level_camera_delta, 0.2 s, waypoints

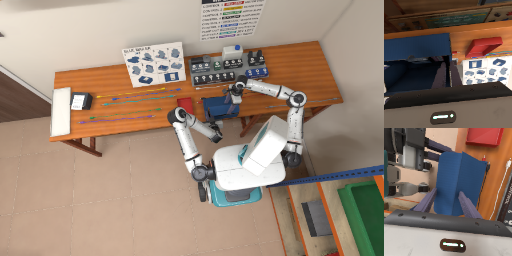R 235 1243 566, -14 98 -14, -14 12 98, 72. L 111 1316 556, -12 53 84, -98 4 -17, 14. Base. Camera 2217, 0 95 32, 100 0 0

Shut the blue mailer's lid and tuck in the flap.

R500500500500500500500 L500500500500500500502 B500500500
